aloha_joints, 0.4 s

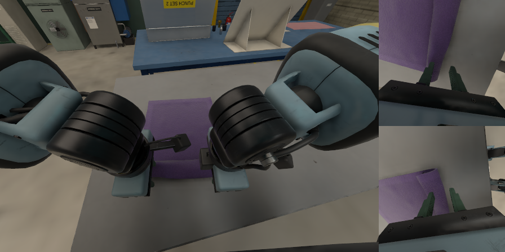R joints 148 26 -102 134 -86 78 15, 368 -75 56, 18 0 -98, -98 -2 -18, 38. L joints 145 29 -99 135 92 -81 16, 369 85 56, 19 0 -98, -98 0 -19, 38. Torso joints 280. Base. Head -3 48. Camera 230 -4 378, 67 -3 -74, -5 -100 0
[2.526, 0.499, -1.722, 2.360, 1.614, -1.420, 0.274, 0.34, 2.584, 0.458, -1.773, 2.336, -1.493, 1.358, 0.264, 0.34, 0.280, 0.000, 0.000, 0.000, -0.052, 0.840]

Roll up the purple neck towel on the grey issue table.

[2.476, 0.474, -1.802, 2.383, 1.422, -1.407, 0.344, 0.34, 2.545, 0.420, -1.855, 2.386, -1.690, 1.342, 0.381, 0.34, 0.280, 0.000, 0.000, 0.000, -0.053, 0.840]
